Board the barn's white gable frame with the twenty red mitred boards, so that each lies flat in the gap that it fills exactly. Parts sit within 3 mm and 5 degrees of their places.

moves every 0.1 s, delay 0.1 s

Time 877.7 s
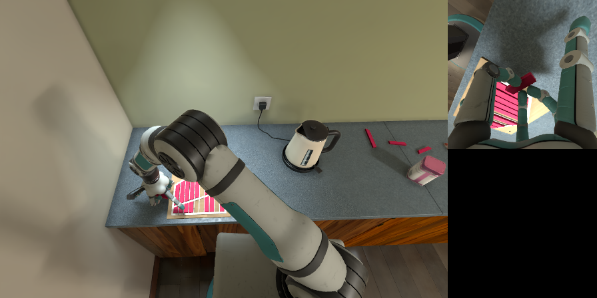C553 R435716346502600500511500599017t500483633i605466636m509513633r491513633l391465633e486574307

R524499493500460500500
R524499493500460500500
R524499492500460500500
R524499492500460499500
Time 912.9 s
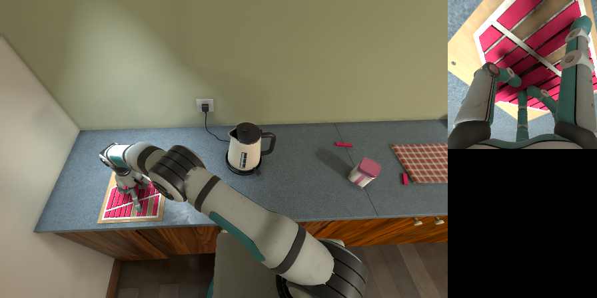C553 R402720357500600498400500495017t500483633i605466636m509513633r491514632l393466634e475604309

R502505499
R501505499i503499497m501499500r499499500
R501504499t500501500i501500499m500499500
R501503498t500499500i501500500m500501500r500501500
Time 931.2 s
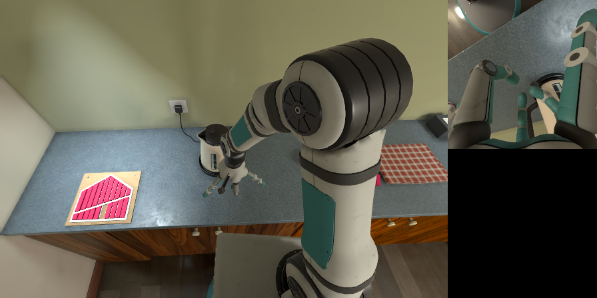C553 R513689349500600500488500599027t500478633i611464631m512518633r487517632l387463629e533540298

R565499506500524498500
R565499507500525498500
R565499507500525499500
R565500507500524499500
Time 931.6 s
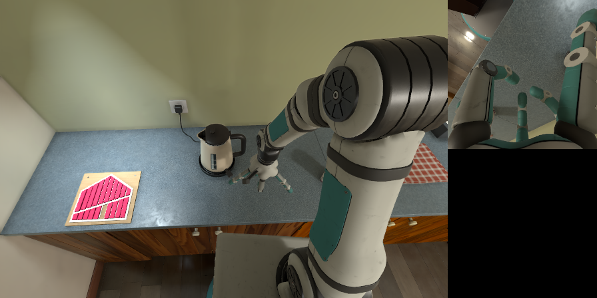C553 R541689351500600500525500597027t500478633i611464631m512518633r487517632l387463629e544539299

R565500507500524499500
R565499507500525499500
R565499507500524499500
R565499507500524499500
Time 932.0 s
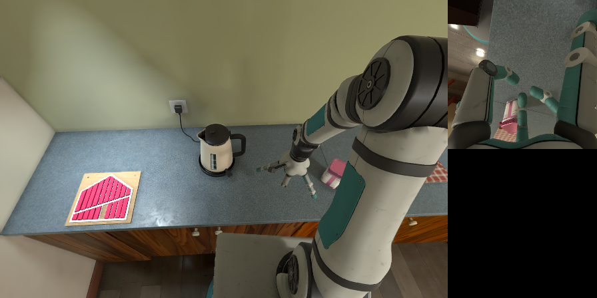C553 R568689354500600499558501581027t500478633i611464631m512518633r487517632l387463629e556541301

R565499508500524498500
R566499508500523498500
R566500509500523499500
R565500508500523499500
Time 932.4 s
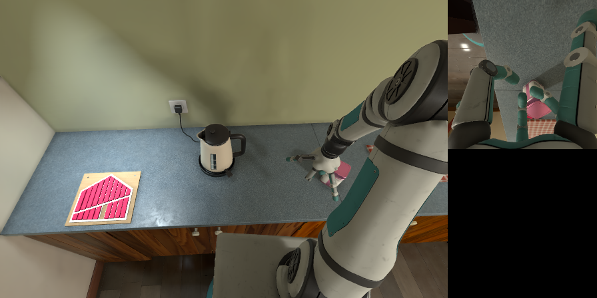C553 R596689358500600499583500556027t500478633i611464631m512518633r487517632l387463629e568545304

R565501508500522499500
R564502509500521499500
R564504509500521499500
R564506508500520499500
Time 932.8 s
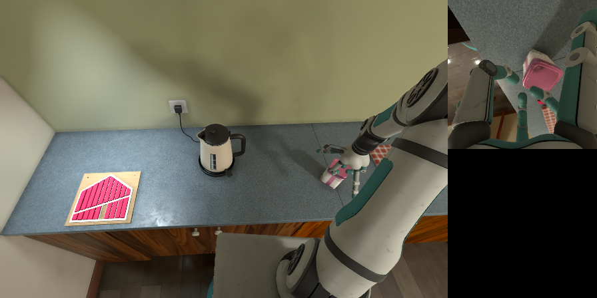C553 R624690362500600498597500526027t500478633i611464631m512518633r487517632l387463629e582553308

R563508508500520499500
R562510509500519499500
R561513509500518499500
R560517509500517499500
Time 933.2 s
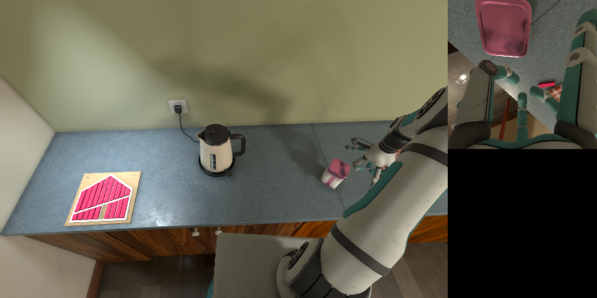C553 R651695366499600498600500497027t500478633i611464631m512518633r487517632l387463629e596567312

R558522509500517499500
R554530508501516499500
R545537507501514499500
R533543506500513499500
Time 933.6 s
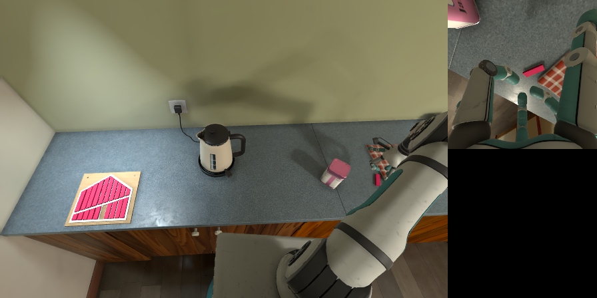C553 R674708369499600498596501473027t500478633i611464631m512518633r487517632l387463629e609590315

R521540504500510499500
R509530502501505499500
R502517501
hold
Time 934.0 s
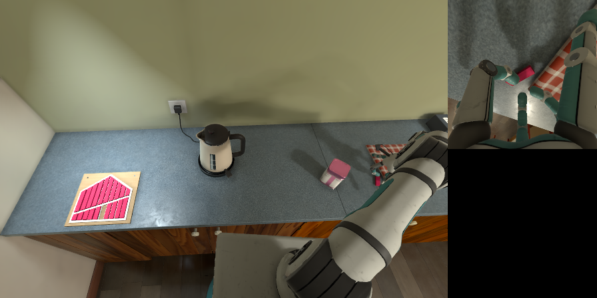C553 R680722370499600498593500464027t500478633i611464631m512518633r487517632l387463629e613606316

hold
hold
R498499499
R498500499
R498503498500501500500
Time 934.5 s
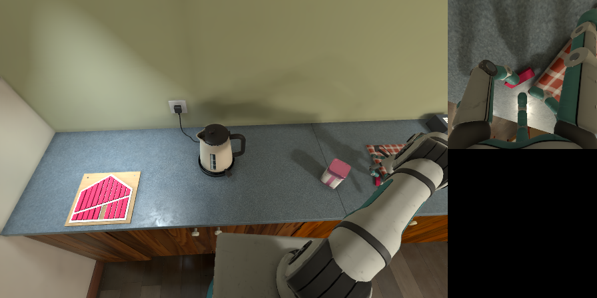C553 R680722370499600498593500464027t500478633i611464631m512518633r487517632l387463629e613606316

R497508497
R497508497
R498506499
R499503499
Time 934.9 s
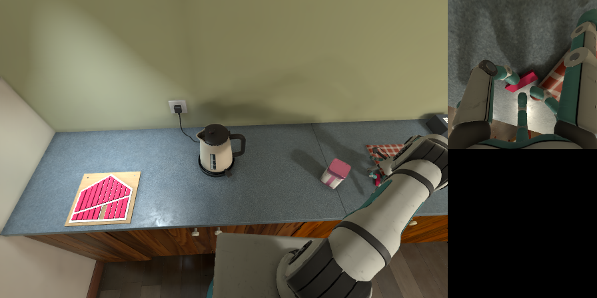C553 R680726370499600498593500463027t500478633i611464631m512518633r487517632l387463629e614608317

R499502499t500502499i502499498m499498499r501499500
Rt500505499m497495499r503496500
R499499498t500505500
Rt500505500m497496500r503496500
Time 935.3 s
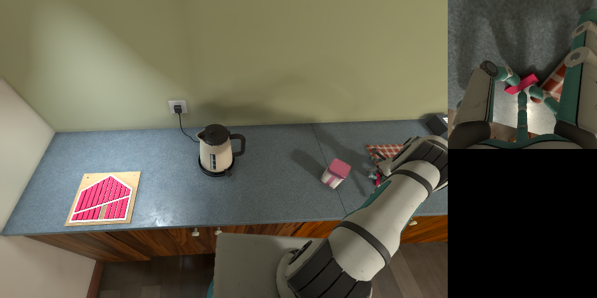C553 R680727370499600498593500463020t500482632i611464631m510514632r489515633l387463629e614608316

Rt500504500m497496500r503496500
Rt500501500m500500501r503496500
Rt500501499i501500499m500499499r500499499l501500501
R499499499i500501500l503501503
R498492499i499500501l504501504
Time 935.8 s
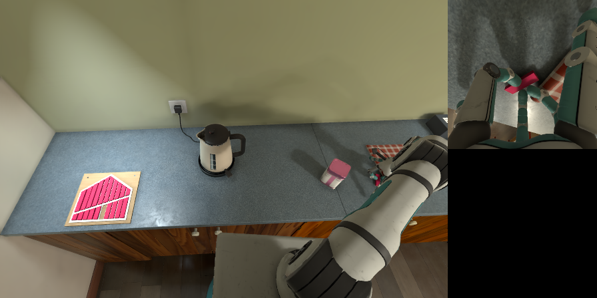C553 R680726370499600498593500463016t500483633i611464631m509513633r491513633l387463629e614608316

R497482499l503501502
R491466499500496500500
R484453497500491500500
R472448496500487500500
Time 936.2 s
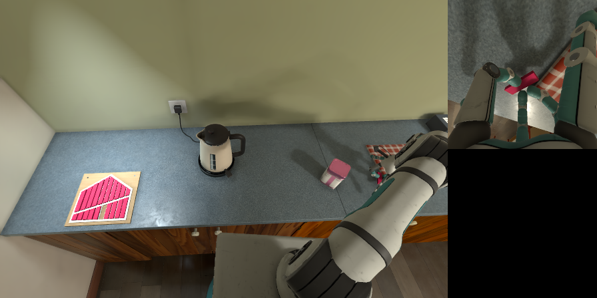C553 R677717369499600498594500467017t500483633i610464632m509513633r491513632l394465635e611595315

R460451494500485500500
R450459493500483500500
R444466493499482500500
R441474492499481501500
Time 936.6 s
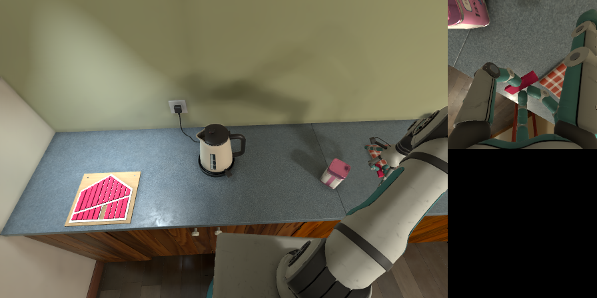C553 R660698367501600499600499490017t500483633i610464632m509513633r491513632l395466636e599570312

R439479492499480501500
R437484491500480501500
R436487491500479501500
R436490491500478501500
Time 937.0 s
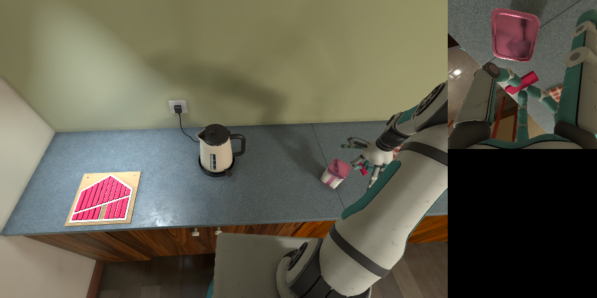C553 R634689364501600498598499520017t500483633i610464632m509513633r491513632l395466636e584554308

R436492491500477500500
R435495491499477500500
R436497491499476501500
R436498491500476501500
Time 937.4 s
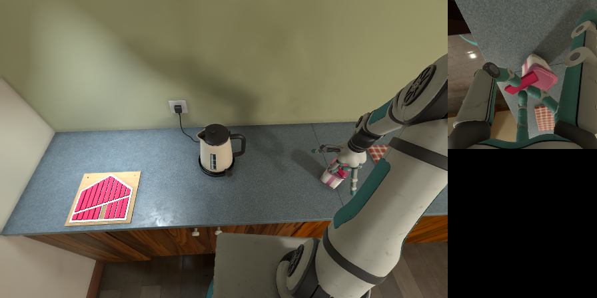C553 R606687361502600498585499552017t500483633i610464632m509513633r491513632l395466636e570546304

R437499490500476501500
R436499490500475501500
R436500491500475501500
R437500491500475501500
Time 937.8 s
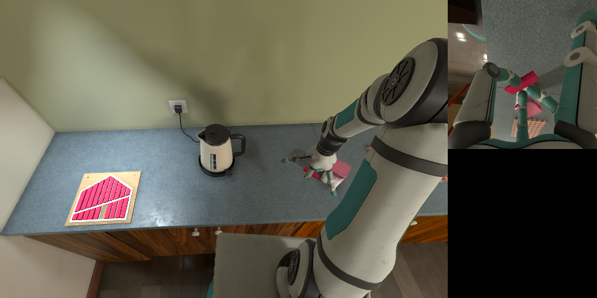C553 R578686357503600499560499580017t500483633i610464632m509513633r491513632l395466636e557541300

R437499491500474501500
R437499491500474501500
R437499490500475501500
R437499490500475501500
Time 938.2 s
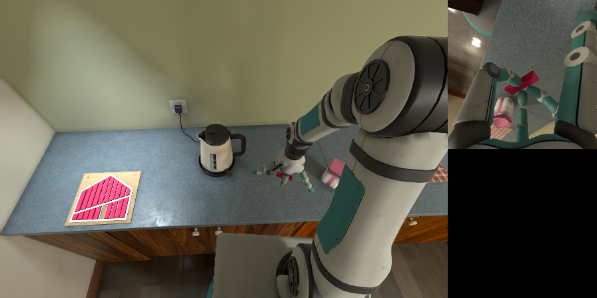C553 R551686353503600500525500597017t500483633i610464632m509513633r491513632l395466636e546538297

R436499491500475501500
R436500491499475501500
R437500492499475501500
R437500492500475501500
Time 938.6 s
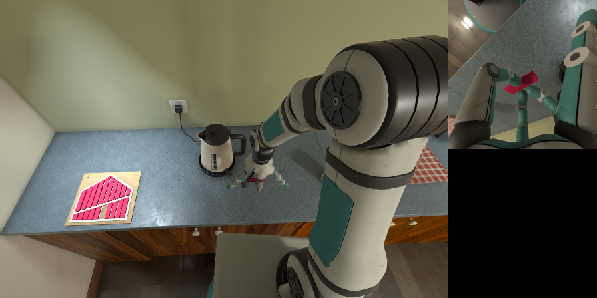C553 R523686349503600500488500599017t500483633i610464632m509513633r491513632l395466636e535538296

R437500492500476502500
R437500492500477502500
R436502492499477501500
R436504492499478501500
